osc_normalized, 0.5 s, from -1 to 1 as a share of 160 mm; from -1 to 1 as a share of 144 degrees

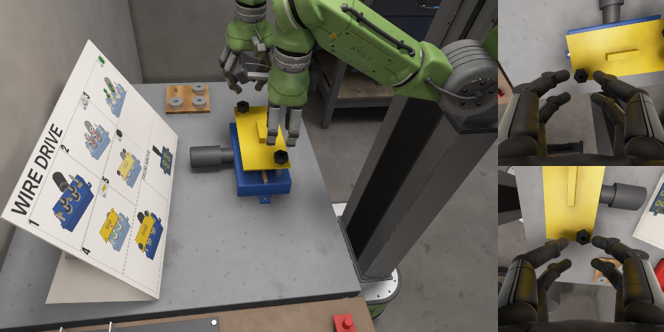R 391 -18 172, 0 0 -100, 99 15 0, 29, tips 18 -23 146, 18 22 146, -18 22 146, -18 -22 146. L 346 152 174, 0 0 -100, -18 -98 0, 30, tips 18 23 147, 18 -23 146, -18 -23 146, -18 23 146. Base. Camera 498 650 635, -13 -66 -74, -99 13 6

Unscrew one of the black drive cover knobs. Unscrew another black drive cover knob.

[0.015, 0.000, -0.295, 0.001, -0.001, -0.079, 0.61, 0.000, -0.003, 0.006, 0.000, 0.000, 0.004, 0.000, 0.000, 0.004, 0.000, 0.000, 0.004, -0.059, 0.011, -0.302, -0.001, -0.001, -0.079, 0.80, 0.000, -0.010, 0.004, 0.000, 0.019, 0.000, 0.000, 0.019, 0.000, 0.000, -0.019, 0.000, 0.000, 0.000, 0.000]
